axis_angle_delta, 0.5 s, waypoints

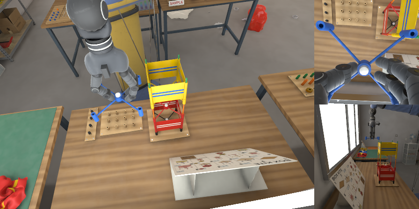R 770 -347 455, 1 -1 -100, 42 91 0, 30, tips 0 -27 176, 15 26 178, -15 26 178. Base. Camera 1150 -404 869, -54 27 -80, 53 85 -7

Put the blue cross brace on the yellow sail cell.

position: -4.2 19.0 2.5; rotation: 0.48 0.87 0.05 0.6; gripper: 1.5; thumb: 0.0 1.1 -0.3; index: 0.0 -0.9 -0.3; middle: 0.0 -1.0 -0.3
